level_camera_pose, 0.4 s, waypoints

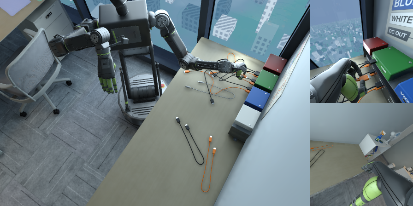R -274 1001 624, 0 100 0, 10 0 -100, 96, tips 15 -12 123, 21 106 124, 4 106 125, -13 107 122, -28 104 102. L 446 1370 845, 41 88 -25, -54 1 -84, 4, tips 18 -32 107, 19 -58 109, 6 -45 63, -10 -42 56, -22 -42 51. Base. Camera 1526, -7 89 44, 100 8 0
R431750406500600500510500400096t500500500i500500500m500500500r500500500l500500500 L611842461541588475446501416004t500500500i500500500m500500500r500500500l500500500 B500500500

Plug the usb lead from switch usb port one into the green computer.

L614843460542588476449502414000t502481489i504520487
